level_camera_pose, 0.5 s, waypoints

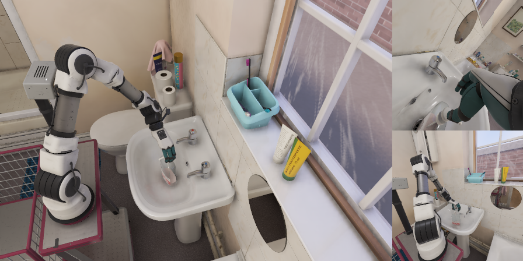R -113 972 783, 5 99 -9, 51 -10 -85, 49, tips 16 13 125, 21 77 125, 4 77 125, -12 78 122. Camera 1858, 1 72 70, 100 -1 0
R472743446505599491551490415049t500500500i500500500m500500500r500500500

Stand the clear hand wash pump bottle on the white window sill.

R469743452505599491551489415046t499503499
